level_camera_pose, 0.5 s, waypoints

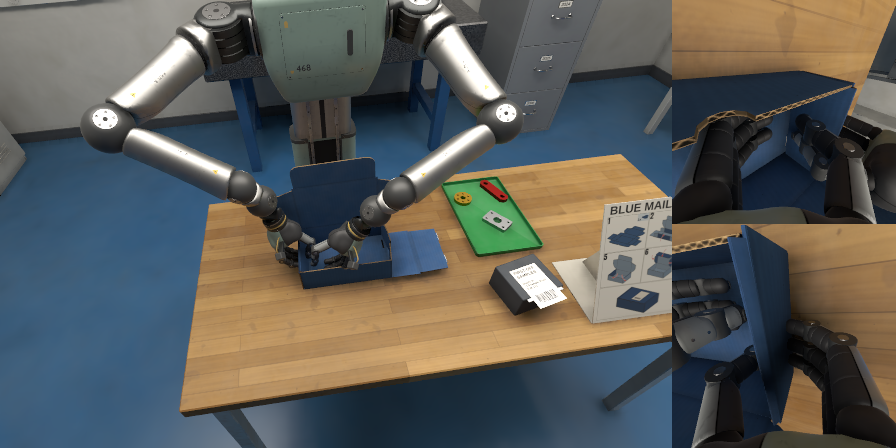R -136 834 673, 31 95 2, -95 31 -9, 12, tips 0 -19 143, 23 10 145, 0 10 144, -23 10 144. L -74 825 635, -61 79 -6, -79 -61 -7, 26, tips 0 23 145, 23 -21 146, 0 -21 147, -23 -21 146. Base. Camera 869, -3 72 69, 100 4 0
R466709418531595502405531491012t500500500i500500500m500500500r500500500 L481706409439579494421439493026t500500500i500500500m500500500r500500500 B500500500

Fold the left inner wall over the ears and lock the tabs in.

R467709418531595502405531491000t500522489i500491496m500490496r500491497 L477713408439579494421439493006t500489499i500509500m500510500r500509500
